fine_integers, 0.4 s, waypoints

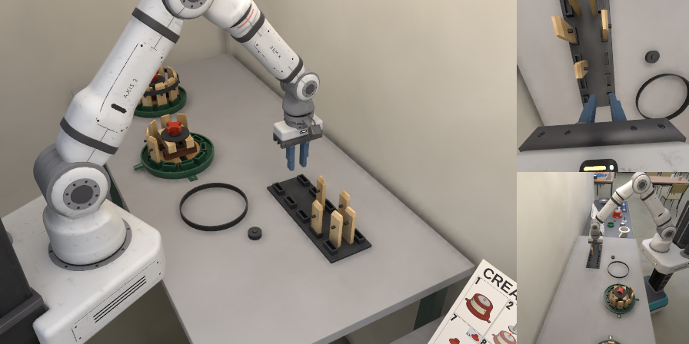R 559 -161 135, 0 1 -100, -90 43 1, 23. Base. Camera -313 -759 896, 62 51 -60, 62 -78 -2
55857,-16114,13455,-16786,26544,136,2349,0,0,0

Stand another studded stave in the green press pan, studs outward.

57536,-22537,13316,-16071,26982,-8,2349,24,0,0
